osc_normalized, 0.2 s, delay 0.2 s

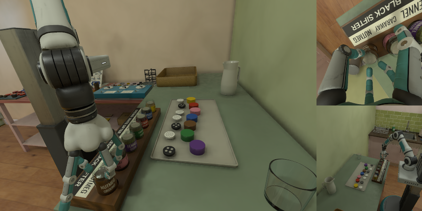R 428 -448 108, 0 0 -100, 99 12 0, 46, tips 0 -31 145, 89 -29 144, 20 26 146, -17 25 145, -98 -32 142. Base. Camera 646 -690 390, -19 90 -40, 98 17 -9

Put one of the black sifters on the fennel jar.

[0.093, 0.108, 0.110, 0.000, 0.000, 0.000, 0.19, 0.000, 0.001, -0.002, 0.029, -0.012, -0.028, 0.000, 0.000, 0.000, 0.000, 0.000, 0.000, -0.030, -0.013, -0.029, 0.000, 0.000, 0.000]
